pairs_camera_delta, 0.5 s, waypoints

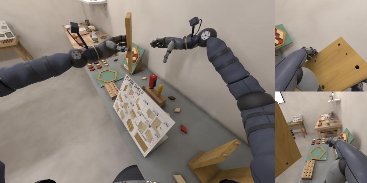R 102 -207 532, -75 55 36, -33 -79 53, 96, tips 15 -32 110, 21 126 111, 4 127 112, -12 127 108, -30 122 87. L -40 -217 445, 100 0 -2, -1 73 -68, 96, tips 15 10 121, 20 -119 116, 4 -120 116, -13 -119 114, -28 -111 97. Base. Head 0 47. Camera 668, 0 -68 -73

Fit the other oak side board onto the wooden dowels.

R: position x=-10 y=-25 z=-61 rotation rx=-7.6 ry=-9.4 rz=+17.8 thumb thumb_x=+0 thumb_y=+0 thumb_z=+0 index index_x=+0 index_y=+0 index_z=+0 middle middle_x=+0 middle_y=+0 middle_z=+0 ring ring_x=+0 ring_y=+0 ring_z=+0 little little_x=+0 little_y=+1 little_z=+0 | L: position x=+10 y=-5 z=-3 rotation rx=+0.1 ry=-0.2 rz=+0.1 thumb thumb_x=+0 thumb_y=-25 thumb_z=+4 index index_x=+1 index_y=+14 index_z=+6 middle middle_x=+0 middle_y=+6 middle_z=+2 ring ring_x=+0 ring_y=+4 ring_z=+2 little little_x=+0 little_y=+0 little_z=+0 | base forward=+0 left=+0 turn_left=+0.1 | head pan=-0.6 tilt=+0.2
